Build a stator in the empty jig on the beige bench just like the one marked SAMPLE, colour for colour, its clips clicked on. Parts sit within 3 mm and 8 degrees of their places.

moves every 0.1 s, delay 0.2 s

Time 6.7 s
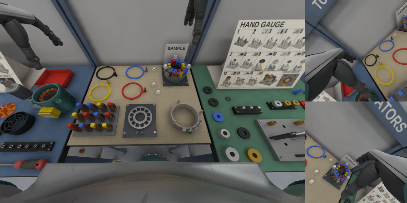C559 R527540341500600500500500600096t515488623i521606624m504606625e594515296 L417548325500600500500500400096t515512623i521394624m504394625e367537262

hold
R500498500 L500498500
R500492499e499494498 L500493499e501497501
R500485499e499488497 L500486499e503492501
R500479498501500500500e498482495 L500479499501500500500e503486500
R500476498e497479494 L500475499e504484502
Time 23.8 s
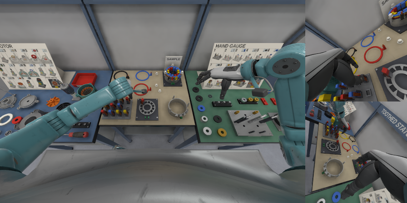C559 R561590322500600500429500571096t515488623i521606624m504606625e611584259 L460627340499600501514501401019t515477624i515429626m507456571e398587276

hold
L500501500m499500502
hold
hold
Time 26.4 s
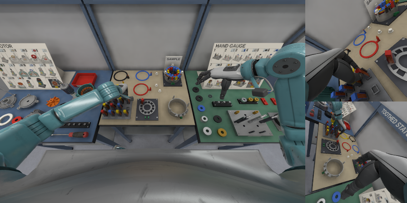C559 R561590322500600500429500571096t515488623i521606624m504606625e611584259 L457630341500600500502500400002t515467624i516444626m506456570e396585276

L547475510500489501500m500500497
L550490511500490501500e554504528
L544500509500491501500e547501520
L532508506500492500500t502488497i502513495m500500497
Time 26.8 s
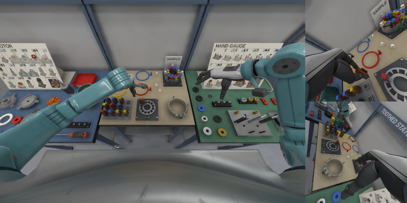C559 R561590322500600500429500571096t515488623i521606624m504606625e611584259 L473618344500600500517500401002t515467624i516444626m506456567e413586287

L523515503501494500500
L514525494
L508530486500499500500m500499498
L503521488
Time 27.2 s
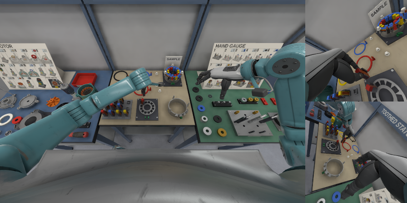C559 R561590322500600500429500571096t515488623i521606624m504606625e611584259 L484625345499600500525500403002t515468624i516444626m506456564e426589289

L501508495
hold
hold
hold
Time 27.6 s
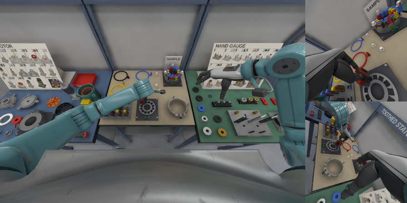C559 R561590322500600500429500571096t515488623i521606624m504606625e611584259 L485630342499600500526500403003t515468624i516444626m506455563e426591286

hold
hold
L500499500
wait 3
L501502496502498500500
L502504492503497500500
L502505493502498501500
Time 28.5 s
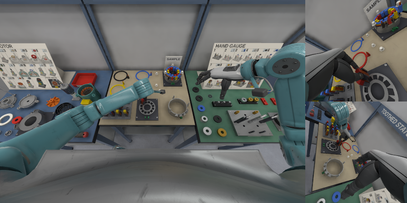C559 R561590322500600500429500571096t515488623i521606624m504606625e611584259 L485630342500600501527501404003t515468624i516444626m506455563e426592286

L501504497
L500506499
L500507499
L500507499
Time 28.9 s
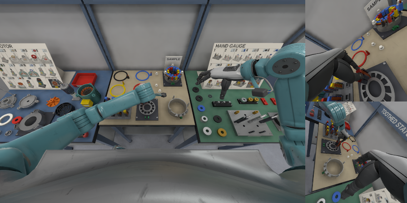C559 R561590322500600500429500571096t515488623i521606624m504606625e611584259 L485633340499600503528503404003t515468625i516444625m506455563e427593284

L500507500
hold
hold
L500503500t501490497i501508497
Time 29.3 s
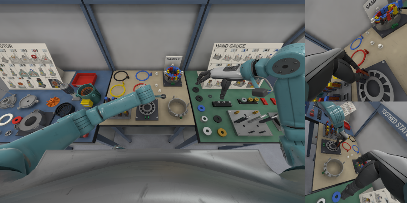C559 R561590322500600500429500571096t515488623i521606624m504606625e611584259 L485635340499600503528503404003t516468625i516444625m506455563e427594284

Lt500497499i500503499
Lt500501500i500499500
Lt500501500i500499500
L500499499t500502500i500498500
L498492499t500502500i499498500
L490481498500502500500t500505500i499493500m500500502e487494504
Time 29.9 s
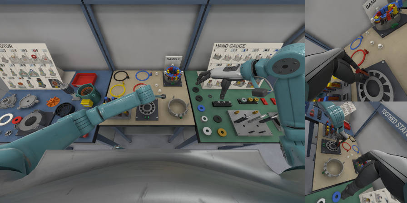C559 R561590322500600500429500571096t515488623i521606624m504606625e611584259 L485635340499600502528503404006t515470625i516443626m506455563e427594283

L479475495500504500500t500509500i499487500m500499504e474491503
L463484490499507499500t500507500m500500505e456492493
L451497487498510499500t500503500m500501507e443492481
L445504485498511500500e438488474
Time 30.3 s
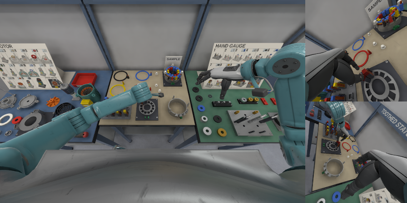C559 R561590322500600500429500571096t515488623i521606624m504606625e611584259 L479628338499600503524503403017t515476625i515434626m506455565e416591283

L444505485499512500500m500500503e439481471
L444505485499512500500m500500502e441475468
L448505486499511500500m500500502e449471468
L468503492
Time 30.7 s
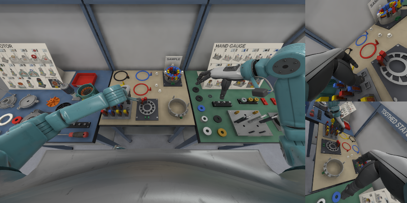C559 R561590322500600500429500571096t515488623i521606624m504606625e611584259 L456629332500600501508501400020t515478625i515429626m506456571e390583271

L488501497499502500500m500500502
hold
L500500501
hold
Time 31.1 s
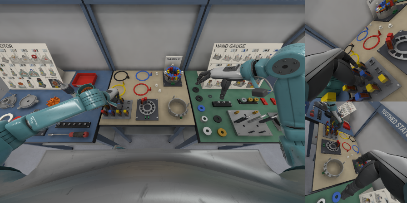C559 R561591322500600500429500571096t515488623i521606624m504606625e611584259 L445630329500600500500500400020t515477625i515429626m506456573e382578266

L500503500t500494500i500506500
L500509500
L500514500t500494500i500506500
L500515500t500495500i501507500
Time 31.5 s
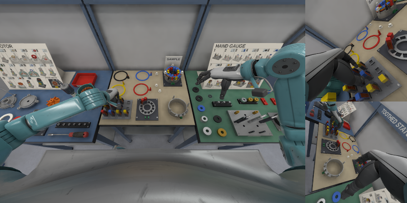C559 R561590322500600500429500571096t515488623i521606624m504606625e611584259 L445631329500600500500500400016t515475625i515431626m506456574e382579265

L500511500t500495500i501506500
L501505500t500495500i501506500
Lt500495500i500506500
Lt500495500i500506500
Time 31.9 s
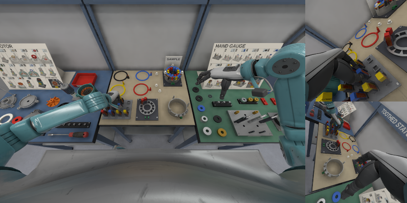C559 R561590322500600500429500571096t515488623i521606624m504606625e611584259 L445636329500600500500500400006t515469625i516439626m506456574e383581265

Lt500498499i500503499
Lt500493497i501507497m500500499
Lt501488496i502511496m500500497
Lt501487496i502512496
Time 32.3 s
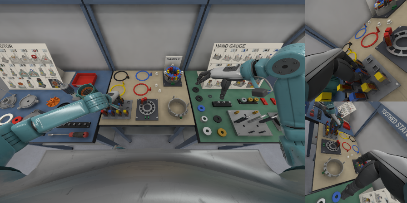C559 R561590322500600500429500571096t515488623i521606624m504606625e611584259 L445636329500600500500500400003t515467625i516441626m506456574e383581265

L500497500i502512496m500500497
L500492500m500500497
L502476502500501499500m500500497
L507454503500503499500m500500497
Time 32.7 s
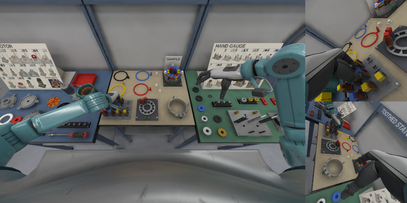C559 R561590322500600500429500571096t515488623i521606624m504606625e611584259 L445636329500600500500500400002t515466624i516442626m507456571e383580265

L519444508500506500500
L537452514500507501500m500500497e522496538
L552467519500508500500
L559482522500508500500
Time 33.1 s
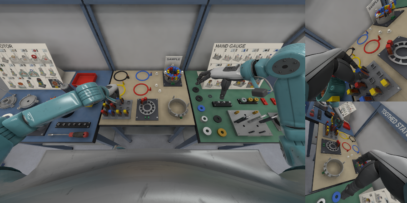C559 R561590322500600500429500571096t515488623i521606624m504606625e611584259 L451617332500600500494500400002t515466624i516442626m507456567e387577274

L562492523500508500500m500500497
L564498523500508500500
L558509520500508500500e548502524
L545526515501507500500
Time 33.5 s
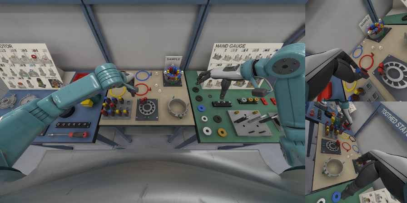C559 R561590322500600500429500571096t515488623i521606624m504606625e611584259 L476611341500600500483500402002t515466624i516442626m507456564e408580290

L527539505501505500500
L509546492
L499538489
L497520493501500499500
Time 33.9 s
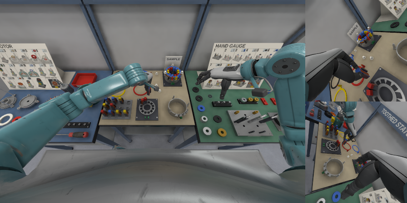C559 R561590322500600500429500571096t515488623i521606624m504606625e611584259 L492622345499600499474499403002t515466624i516442626m507456563e419584291

hold
hold
hold
L498502495502498500500
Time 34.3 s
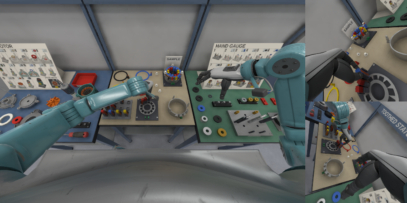C559 R561590322500600500429500571096t515488623i521606624m504606625e611584259 L492630342500600500474500404002t515466624i516442626m507456563e418586289

L497504490503497499500
L498506491502498499500
L499506496
L500506499
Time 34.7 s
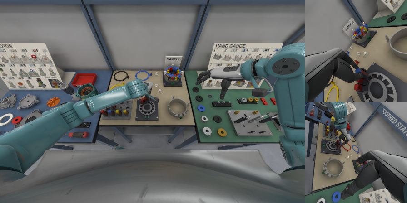C559 R561590322500600500429500571096t515488623i521606624m504606625e611584259 L491631340501600503476503403002t515466624i516442626m507456563e417588286

L500507500
L500507500
L500506500e500500501
L500504500e500499501
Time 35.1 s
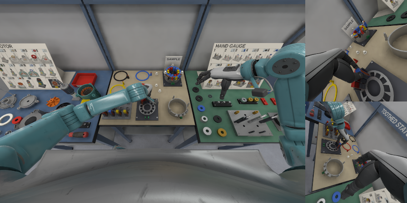C559 R561590322500600500429500571096t515488623i521606624m504606625e611584259 L491634340501600503477503403002t515466624i516442626m507456563e417589285

Le500499501
hold
hold
L500501500t501494498i501506498
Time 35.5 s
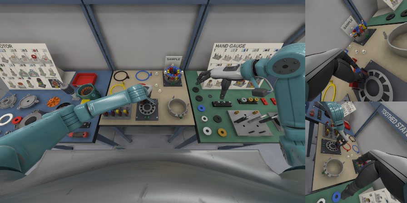C559 R561590322500600500429500571096t515488623i521606624m504606625e611584259 L491635340501600503477503403003t515467624i516442626m507456563e417589286

Lt500501500i500501500
Li500499500
Lt500501500i500498500
L500497500t500502500i500498500
L498492500500499500500t500503500i499497500
L488481500500498500500t500508500i499491499m500500503
L476475500500497500500t500509500i499489499m500501504
L460483501499496500500t500507500i500492500m500502505
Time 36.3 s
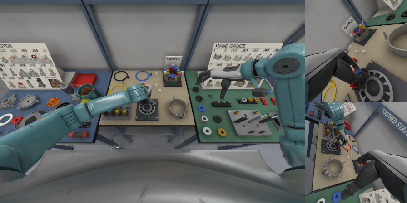C559 R561590322500600500429500571096t515488623i521606624m504606625e611584259 L490633340501600503477503403007t515470624i515439626m507456563e415588286

L447495501499494500500m500501506e460489487
L441502501499493500500m499500506e456487482
L440503501499493501500m499499505
L440503501499493500500m500500502
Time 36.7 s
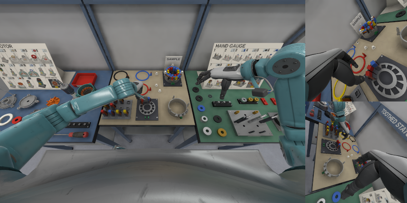C559 R561590322500600500429500571096t515488623i521606624m504606625e611584259 L472627340500600502485503401019t515477624i515429626m507457570e399583281

L440503502499493500500m500500502
L440505502499493500500
L445506501499493500500
L465505500m500499501
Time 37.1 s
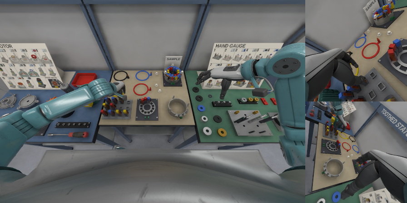C559 R561590322500600500429500571096t515488623i521606624m504606625e611584259 L446628340500600501495501400020t515478624i515429626m506457573e384577270

L487502500
hold
hold
hold
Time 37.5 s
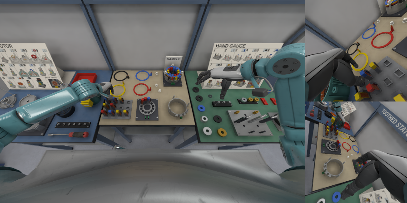C559 R561590322500600500429500571096t515488623i521606624m504606625e611584259 L434630340500600500499500400020t515478624i515429626m506456574e379574266

L501506500t501495500i500506500
L501512500e503502502
L500515500499500500500t501495500i500506500
L500513501t500496500i500507500
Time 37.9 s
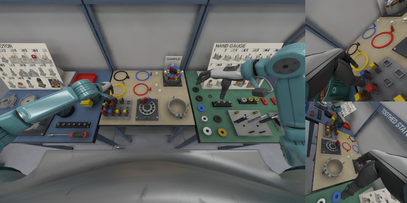C559 R561590322500600500429500571096t515488623i521606624m504606625e611584259 L434632340500600500499500400017t515476624i515431626m506456575e380574267

L500508500t500496500i500507500
Lt500496500i501507500
Lt500496500i501507500
L500500500t500496500i501507500
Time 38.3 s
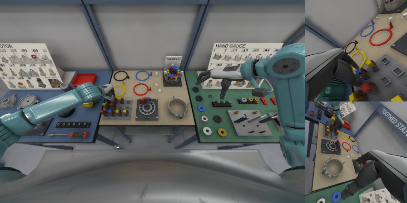C559 R561590322500600500429500571096t515488623i521606624m504606625e611584259 L434636341500600500499500400007t515471624i515440626m506456575e380575267

Lt499500500i500503499
Lt500495498i501506497m500500499
Lt501491497i502511495m500500497
L500500500t501486496i502512495
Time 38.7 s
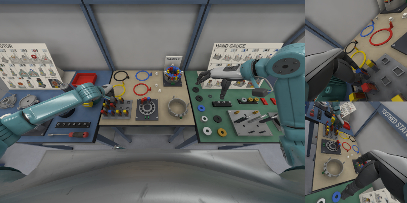C559 R561590322500600500429500571096t515488623i521606624m504606625e611584259 L434636341500600500500500400004t515470625i516444627m506456575e380575267

L500495500m500500497
L501485500m500500497
L502464501500503500500m500500497
L507445501500507500500i502513495m500500497
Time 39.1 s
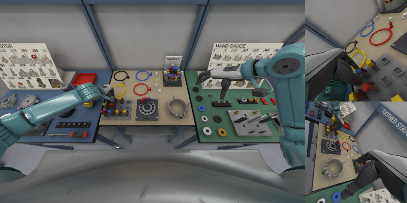C559 R561590322500600500429500571096t515488623i521606624m504606625e611584259 L434635340500600500499500400003t515468624i516444626m506456571e380574267

L525446501500512500500
L545458501500516500500m500500497
L559476502500519500500e526504533
L565489502500519500500e533508535
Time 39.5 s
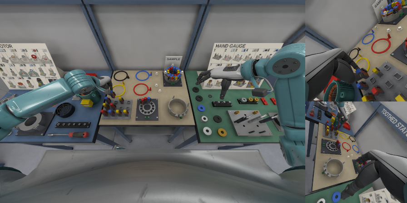C559 R561590322500600500429500571096t515488623i521606624m504606625e611584259 L441615341500600500487500401003t515468624i516444626m506456568e381570274

L567496502500519500500t502488497m500500497e539510534
L568499502500519500500e543509532
L568500502500519500500
L567504501500519499500m500499498
